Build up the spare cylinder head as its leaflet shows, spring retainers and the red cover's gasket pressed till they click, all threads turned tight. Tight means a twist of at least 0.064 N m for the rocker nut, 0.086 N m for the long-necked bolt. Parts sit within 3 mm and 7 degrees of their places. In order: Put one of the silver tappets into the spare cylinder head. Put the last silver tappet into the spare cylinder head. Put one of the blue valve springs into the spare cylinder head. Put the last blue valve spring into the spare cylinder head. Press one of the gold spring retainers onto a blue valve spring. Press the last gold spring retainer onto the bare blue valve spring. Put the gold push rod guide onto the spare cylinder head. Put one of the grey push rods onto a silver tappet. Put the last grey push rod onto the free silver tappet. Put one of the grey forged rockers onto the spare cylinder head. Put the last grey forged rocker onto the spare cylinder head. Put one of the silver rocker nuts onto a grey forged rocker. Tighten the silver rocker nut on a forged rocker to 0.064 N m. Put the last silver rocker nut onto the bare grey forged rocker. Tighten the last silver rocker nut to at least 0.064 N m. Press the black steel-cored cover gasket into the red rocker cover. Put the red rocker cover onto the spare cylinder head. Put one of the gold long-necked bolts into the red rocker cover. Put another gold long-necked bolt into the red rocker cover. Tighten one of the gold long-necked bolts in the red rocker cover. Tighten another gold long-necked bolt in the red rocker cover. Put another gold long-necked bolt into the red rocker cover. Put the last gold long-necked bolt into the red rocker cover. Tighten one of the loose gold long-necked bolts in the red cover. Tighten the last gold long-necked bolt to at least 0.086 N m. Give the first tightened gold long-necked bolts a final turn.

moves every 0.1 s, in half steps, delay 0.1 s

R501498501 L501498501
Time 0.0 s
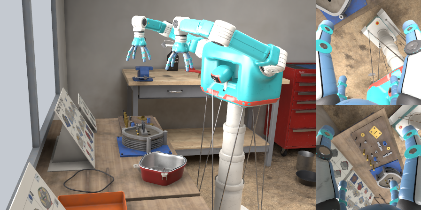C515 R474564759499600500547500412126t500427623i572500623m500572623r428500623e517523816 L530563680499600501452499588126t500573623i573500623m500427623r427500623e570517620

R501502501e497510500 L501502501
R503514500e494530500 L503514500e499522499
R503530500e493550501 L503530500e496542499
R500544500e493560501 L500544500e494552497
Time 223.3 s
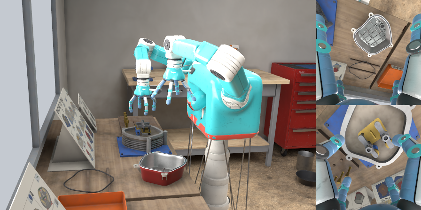C515 R485612654500600500405500469099t500444624i556500623m500556623r443500623e485545725 L519579583500600500597500475126t500594611i593500612m500407612r407500612e557535522

Lt500507492i509500490m500491490r491500490
hold
hold
R509496492501484501500t500496500i504500500m500504500r497500500 L485510493501486499500t500497503i498500502m500502502r502500502
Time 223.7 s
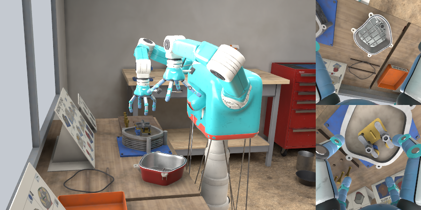C515 R485612654500600500405500469099t500444624i556500623m500556623r443500623e485546725 L519579583500600500597500475126t500605599i603500601m500397601r397500601e557535522

R514496483503470503500t500488500i512500500m500512500r488500500 L466524485503474500500t500489509i489500509m500511509r511500509
R515494478501466504500t500486500i516500500m500516500r485500500e502494473 L458532480503468500500t500490508
R517494478501464504500m500512500e503492475 L454534478506464500500t500495503i494500504m500506504r506500504
R517494480501464504500t500494500 L452532479506464500500i500500499m500500499r500500499
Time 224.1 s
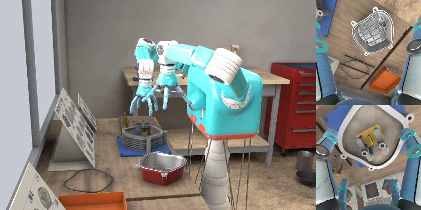C515 R488612650497600501415498447126t500430624i572500623m500572623r429500623e485545720 L510586579501600503600499498126t500590614i591500613m500409613r409500613e555538521

R516494479500464503500t500497500 L455532479504464501500t500501497i502500497m500498497r498500497
R516494479499464504500 L455534479504464501500t500495503i514500486m500486486r486500486
R519496479500464506500 L455534479504466501500t500493506
R517494478500464506500 L455534479504466501500t500487509
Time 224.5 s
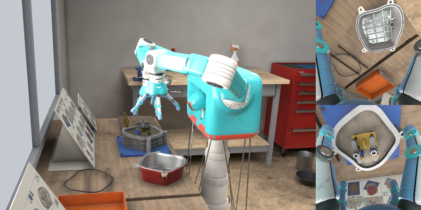C515 R491611645493600500433495426126t500427624i573500623m500573623r428500623e485545715 L499594575499600507597499525126t500588614i598500607m500402607r402500607e552542521

R516494479499466504500 L454532478503464503500t500495503i502500498m500498498r498500498e486510503
R516494479499466504500 L454532481503464503500t500486506i487500511m500513511r513500511e486508503
R517494480499464504500 L454532481504464504500t500495503i498500502m500502502r502500502e482514504
R517494480499464504500 L455534479504464504500t500498502i496500502m500504502r504500502e483516503
